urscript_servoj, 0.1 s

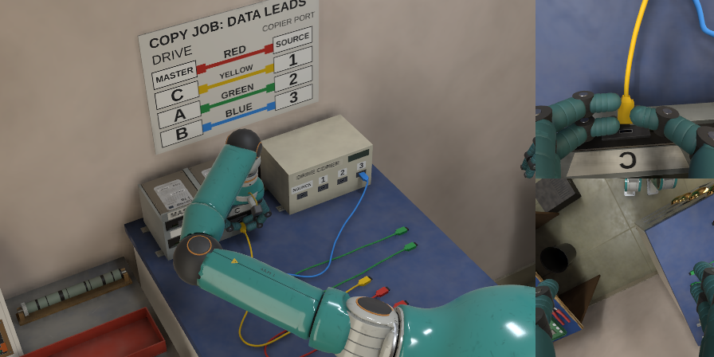R joints 161 73 -77 101 139 -115 -14, 334 -163 324, 0 0 -100, 0 100 0, 126, tips 0 -75 146, 12 74 147, -12 74 147. L joints 94 92 -57 90 94 -95 -48, 528 446 38, 5 6 -100, -33 94 4, 8, tips 0 13 130, 12 -11 131, -12 -12 130. Torso joints 382. Base. Camera -852 406 1290, 78 -1 -63, -4 -100 -4
servoj([2.8186, 1.2691, -1.3448, 1.7599, 2.4343, -2.0072, -0.2459]) # right
rq_move(0) # right
set_thumb([0.000, -0.075, 0.146]) # right
set_index([0.012, 0.074, 0.147]) # right
set_middle([-0.012, 0.074, 0.147]) # right
servoj([1.6418, 1.6012, -0.9930, 1.5684, 1.6491, -1.6635, -0.8450]) # left
rq_move(239) # left
set_thumb([0.000, 0.013, 0.130]) # left
set_index([0.012, -0.011, 0.131]) # left
set_middle([-0.012, -0.012, 0.130]) # left
set_torso([0.382])
set_base([0.000, 0.000, 0.0000])

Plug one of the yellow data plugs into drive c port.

servoj([2.8204, 1.2669, -1.3448, 1.7556, 2.4340, -2.0095, -0.2464]) # right
servoj([1.6576, 1.5856, -1.0052, 1.5365, 1.6403, -1.6658, -0.8618]) # left
rq_move(255) # left
set_thumb([0.000, -0.001, 0.120]) # left
set_index([0.012, 0.001, 0.124]) # left
set_middle([-0.012, -0.001, 0.124]) # left
set_torso([0.381])
